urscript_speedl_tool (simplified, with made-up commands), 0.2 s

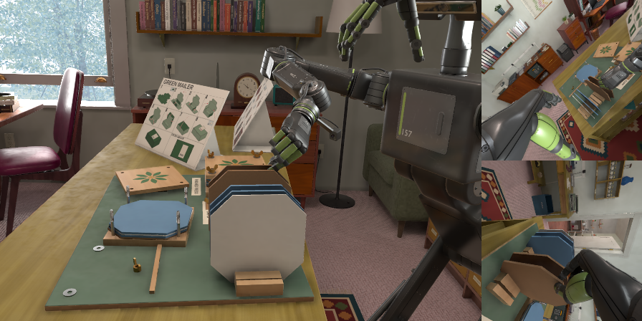R 77 319 943, -70 70 -14, 15 -5 -99, 0, tips 15 39 123, 16 53 125, 7 44 72, -10 40 64, -21 39 58. L 233 49 741, 0 100 0, 99 0 -14, 96, tips 15 12 123, 21 -106 124, 4 -106 125, -13 -107 122, -28 -104 102. Base. Camera 508, 1 31 95, 100 -2 0

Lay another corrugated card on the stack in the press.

right: speedl(in_tool([-0.081, 0.004, -0.037, 0.01, -0.16, -0.02]), a=5)
right: rq_move(255)
right: set_thumb([0.001, 0.010, -0.006])
right: set_index([0.001, -0.009, -0.006])
right: set_middle([0.000, 0.000, -0.009])
right: set_ring([0.000, 0.000, -0.009])
right: set_little([0.000, 0.000, 0.000])
left: speedl(in_tool([0.000, 0.000, 0.000, 0.00, 0.00, 0.00]), a=5)
left: rq_move(0)
left: set_thumb([0.000, 0.000, 0.000])
left: set_index([0.000, 0.000, 0.000])
left: set_middle([0.000, 0.000, 0.000])
left: set_ring([0.000, 0.000, 0.000])
left: set_little([0.000, 0.000, 0.000])
set_base([0.000, 0.000, 0.00])
